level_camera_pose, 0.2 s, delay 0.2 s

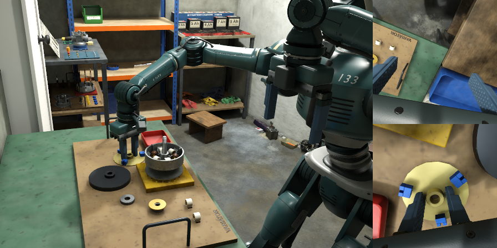R -163 572 1026, 0 100 0, -67 0 -75, 32. L 207 274 628, -1 100 -1, 48 0 -88, 110. Base. Camera 599, 1 41 91, 100 -4 0
R459643506500600500433500425032 L552568407499600499548500412110 B500500500

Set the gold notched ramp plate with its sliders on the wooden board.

R459638506500600500437500423040
